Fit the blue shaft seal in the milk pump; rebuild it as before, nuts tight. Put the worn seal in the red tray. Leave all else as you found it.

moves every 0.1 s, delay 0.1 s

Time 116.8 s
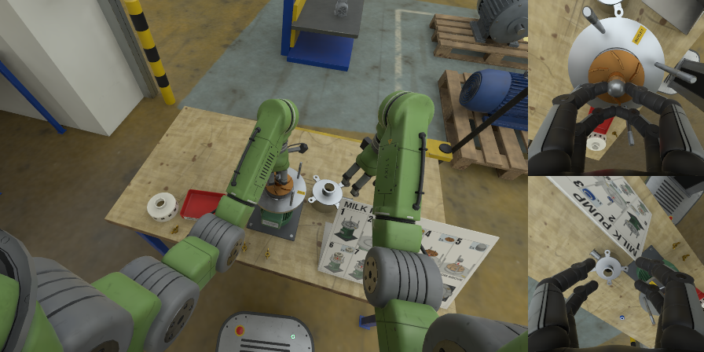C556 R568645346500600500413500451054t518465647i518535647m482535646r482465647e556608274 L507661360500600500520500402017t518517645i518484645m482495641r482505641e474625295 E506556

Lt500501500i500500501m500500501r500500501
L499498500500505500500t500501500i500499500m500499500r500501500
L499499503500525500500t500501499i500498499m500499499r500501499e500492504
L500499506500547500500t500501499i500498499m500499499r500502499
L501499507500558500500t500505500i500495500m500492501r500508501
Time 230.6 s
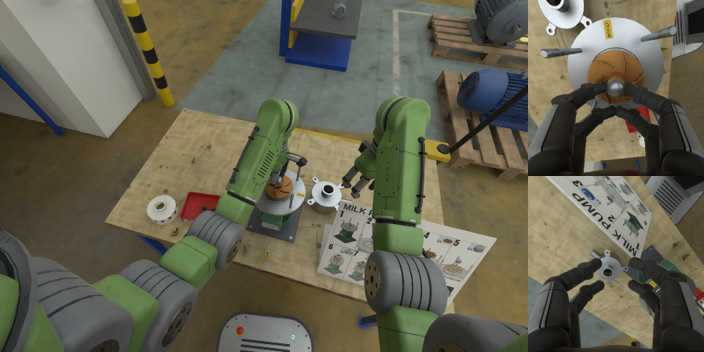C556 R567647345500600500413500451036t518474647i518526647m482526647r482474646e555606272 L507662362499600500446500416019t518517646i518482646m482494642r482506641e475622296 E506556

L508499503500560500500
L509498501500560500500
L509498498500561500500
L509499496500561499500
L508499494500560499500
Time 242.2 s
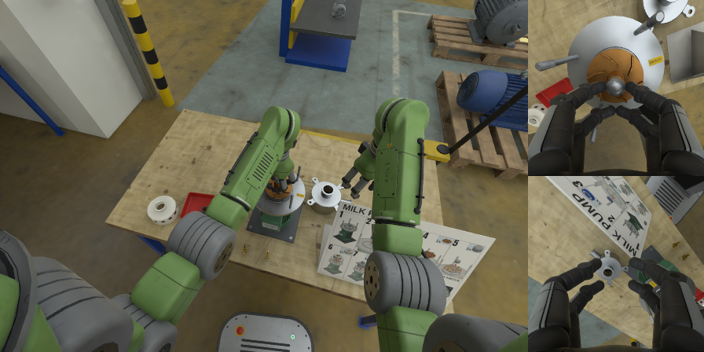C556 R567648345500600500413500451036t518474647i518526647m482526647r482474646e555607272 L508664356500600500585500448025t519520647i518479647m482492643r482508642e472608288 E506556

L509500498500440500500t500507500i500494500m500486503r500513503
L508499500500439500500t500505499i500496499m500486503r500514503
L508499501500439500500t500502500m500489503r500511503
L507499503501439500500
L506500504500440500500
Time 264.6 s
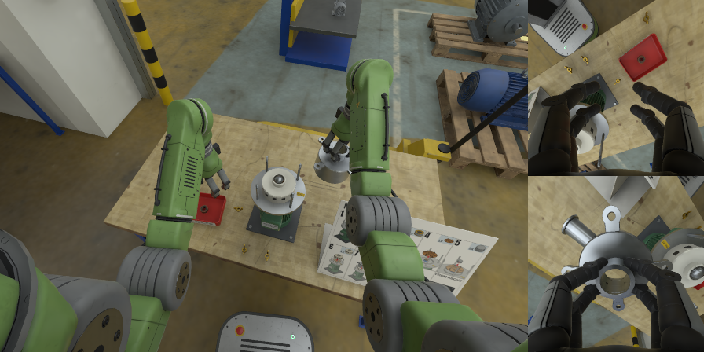C556 R556645373499600500413499451020t520482645i518518645m482518645r482481645e553609300 L461652349501600500430500571044t519530646i518470647m482470647r482530647e454610274 E506556

R472450491 L449541488499492501500
R464456489500500499500i501457471m501458473r501543473 L453545489500493501500
R457464487 L456549490500493501500
R452472485e480466487 L458551490501493501500
R449481483e479477489 L460551490501494501500e496511496
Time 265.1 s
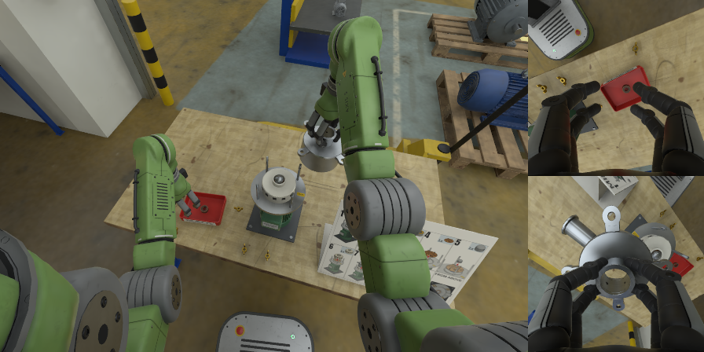C556 R539622368500600500413500451020t520482645i518518645m482518645r482481645e546588296 L434677343501600499420501559044t519530646i518470647m482470647r482530647e449621268 E506556

R447488483i501457471m501458473r501542473 L462551490501494501500
R451498483i501457471m501458473r501542473 L466551491501494501500
R457509485i501457471m501458473r501543473 L472549493501495501500
R470522489i501457471m501458473r501543473e488511494 L481543495501497501500
R484535494i501457471m501458473r501542473e494518494 L490536497e498508502
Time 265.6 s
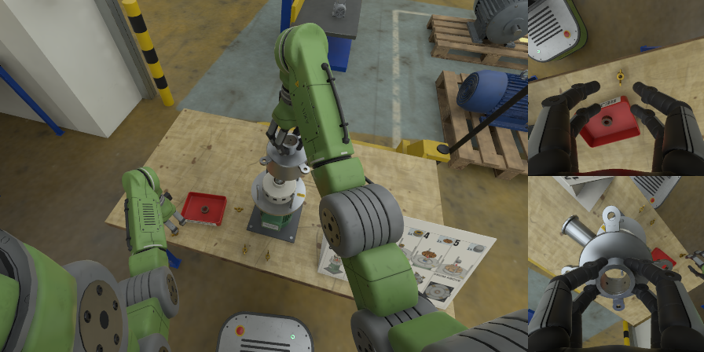C556 R514624361500600500413500451020t520482645i518518645m482518645r482481645e536587291 L417704339501600499414501551044t519530646i518470647m482470647r482530647e445629269 E506556

R495537497i502457471m502458473r502542473 L497524498
R501532498i502457471m502458473r502542473 L500509499
R502521498i502457471m502458473r502543473 L501501499
R502508498i502457471m502458473r502543473
Ri502457471m502458473r502543473
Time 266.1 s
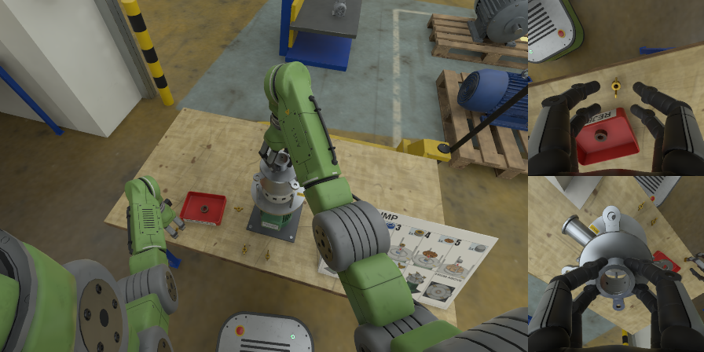C556 R511640360500600500413500451020t520482645i518518645m482518645r482481645e535597289 L414712339500600499414500551044t519530646i518470647m482470647r482530647e444630270 E506556

Ri502457471m502458473r502542473
Ri502457471m502458473r502542473
Ri502457471m502458473r502542473
Ri502457471m502458473r502542473
R503496498500500499500i502457471m502458473r502542473
Ri502457471m502458473r502542473
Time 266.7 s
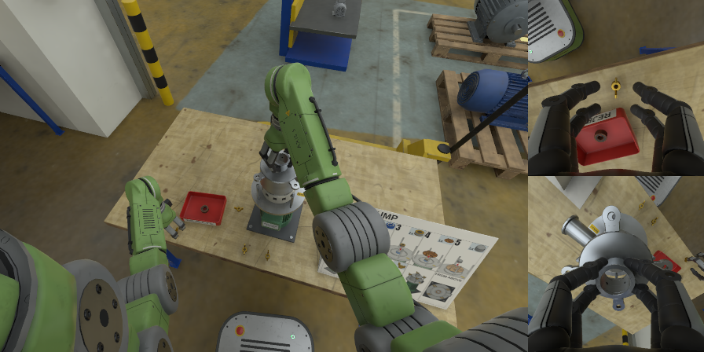C556 R511640360500600500413500451020t520482645i518518645m482518645r482481645e535597289 L415712339500600500414500551044t519530646i518470647m482470647r482530647e444630270 E506556

Ri502457471m502458473r502542473
Ri502457471m502458473r502542473
Rt497529484i502457471m502458473r502543473
R501497498i502457471m502458473r502543473 Lt500498500i500503500m500504500r500497500
R501499498500501499500i502457471m502458473r502543473 L500501499t500492500i500509500m500509500r500491500
R501501498499502498500i502457471m503458473r503542473 L500504498t500488500i500512500m500513500r500488500
R500502499i503457471m503458473r503542473 L500505498500499500500t500494500i500504499m500502499r500496499
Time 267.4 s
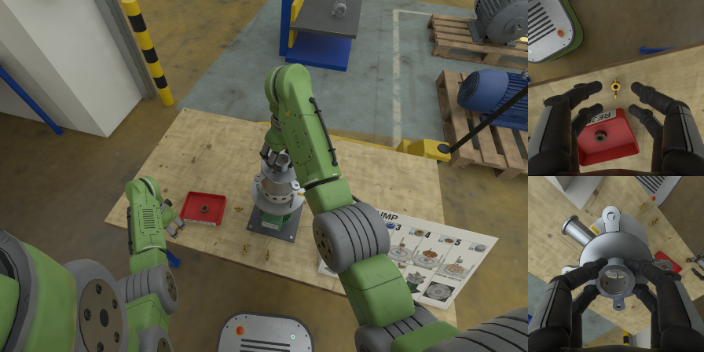C556 R512640360501600500412501452020t519482645i518518645m482518645r482481645e535598288 L414712339500600500414500551034t519525646i518475647m482475647r482525647e444630270 E506556

R500502499499502498500i503457471m503458473r503543473 L501504499t500491497i500515495m500515495r500485495
R500502498i503457471m503458473r503543473 L501504499t500498500i500502500m500503500r500498500
R500502498500502498500i503457471m503458473r503543473 L501505498t500493498i500510497m500510497r500490497
R501502498i503457471m503458473r503543473 L500504498t500482492i500524488m500524488r500476488
R501502498i503457471m503458473r503543473 L500503499t500499500i500503500m500503500r500497500
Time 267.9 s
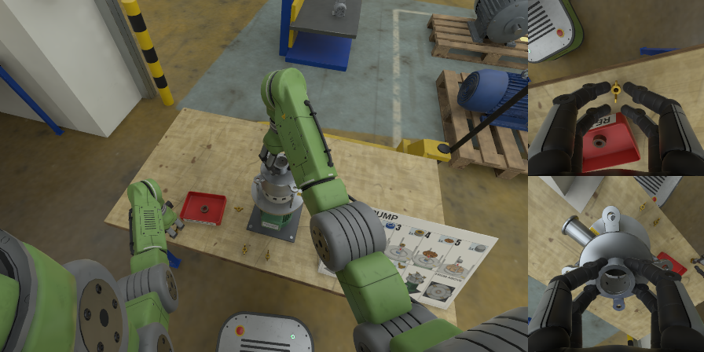C556 R511643360503600499411502455020t519482645i518518645m482518645r482481645e534599289 L415716339500600499414500550011t519515645i518487644m482487644r482513644e444631270 E506556

R501503498i503457471m503458473r503543473 L500503499t500492498i500512496m500512496r500488496
R501502499i503457471m503458473r503543473 L501503498501500500500t500508504i500487506m500489505r500511505
R501502498i503457471m503458473r503543473 L501503498t500507503
R501502498i503457471m503458473r503543473 L501503499
R501503498i503457471m503458473r503543473 L501503499
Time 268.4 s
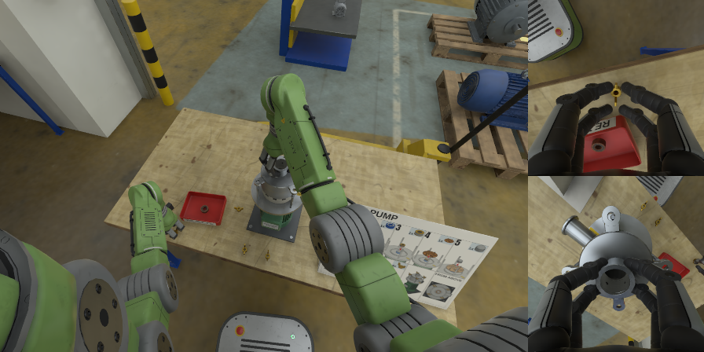C556 R511646360503600499411502455020t519482645i518518645m482518645r482481645e534601289 L414718339500600500414500550013t519515646i518486646m482486646r482514646e444632270 E506556

R501502499i503457471m503458473r503543473 L500502499
R501502498i503457471m503458473r503543473 L500503499
R501502498i503457471m503458473r503543473e500499501 L501503499
R501502498i503457471m503458473r503543473e500499501 L501503498
R501502499i503457471m503458473r503543473 L501502498
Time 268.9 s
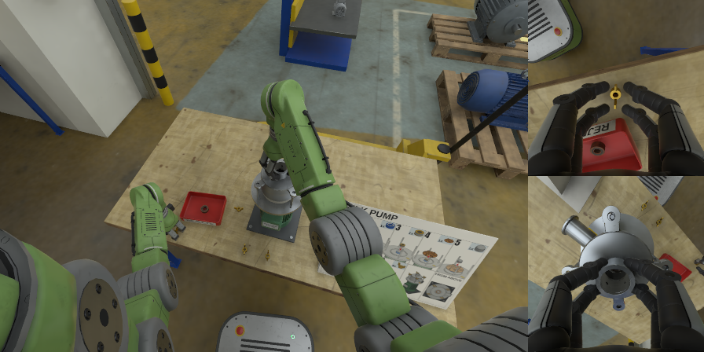C556 R511650360503600498411502455020t519482645i518518645m482518645r482481645e534603289 L415720339500600500414500550018t519517647i518483647m482483646r482517646e443632271 E506556

R501502498i503457471m503458473r503543473 L500502498
R501502498i503457471m503458473r503543473 L501501499
R501502498i503457470m503458473r503543472 L501502499
R501503498i503457470m503458473r503543472
R501502499i503457470m503458473r503543472
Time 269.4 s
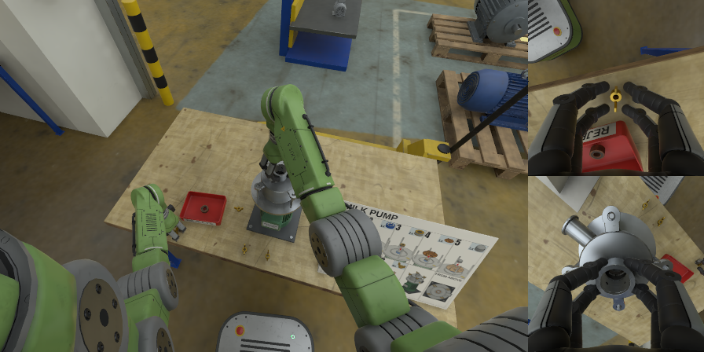C556 R511652360503600499411502455020t519482645i518518645m482518645r482481645e534604288 L414722339500600500414500550018t519517647i518483647m482483646r482517646e443632272 E506556

R501502498i503457471m504458473r503543473
R501501499i503457471m504458473r504543473
R501500498i504457470m504458473r504543472
Ri504457470m504458473r504543472
Ri504457470m504458473r504543472
Ri504457471m504458473r504543472
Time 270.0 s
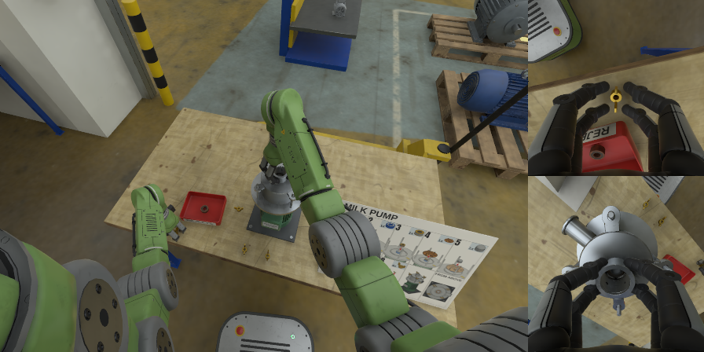C556 R511655360503600499411502455020t519482645i518518645m482518645r482481645e535606288 L414722339500600500414500550018t519517647i518483647m482483646r482517646e443633272 E506556

Ri504457471m504458473r504543472
Ri504457471m504458473r504543472
R501500498500500500500t499516493i502475488m502476489r502524489 Lt500495500i500505500m500505500r500496500
Rt500499500i500499500m500499500r500501500
Ri500501500m500501500r500499500 Lt500495500i500505500m500505500r500496500
Rt500499500i500501500m500501500r500499500 Lt500495500i500505500m500505500r500496500
Rt500499500i500501500m500501500r500499500 Lt500495500i500505500m500505500r500496500
Rt500498500i500502500m500501500r500499500 Lt500495500i500505500m500505500r500496500
